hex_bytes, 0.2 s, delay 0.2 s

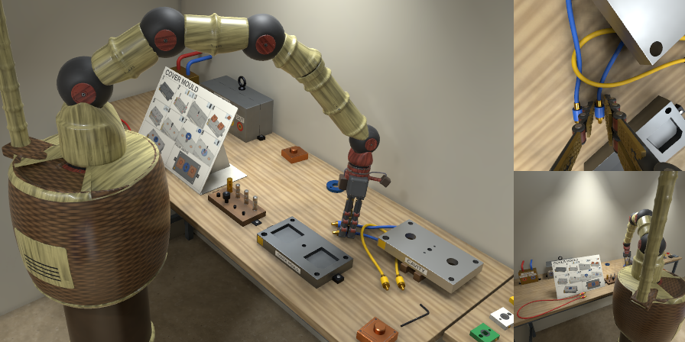R 283 1034 1362, -9 98 -15, -3 -16 -99, 18. Base. Camera 1058, 1 53 85, 100 -2 0

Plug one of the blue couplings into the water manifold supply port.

7FA7FB75C800800800FFF800800800
